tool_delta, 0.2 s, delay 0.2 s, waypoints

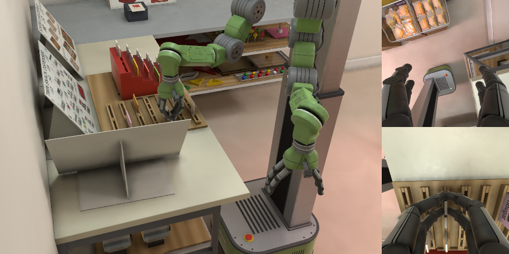R -61 947 1353, 0 100 0, -95 0 -32, 0, tips 19 -5 146, 18 7 146, -18 8 148, -18 -8 148. L 320 901 924, 0 100 0, -100 0 1, 126, tips 18 74 147, 18 -74 147, -18 -74 147, -18 74 147. Base. Camera 1872, 1 60 80, 100 -2 0

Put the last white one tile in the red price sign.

R495502451500500500500t500507497i500487494m500482491r500518492 L500500500500499500500 B500501500
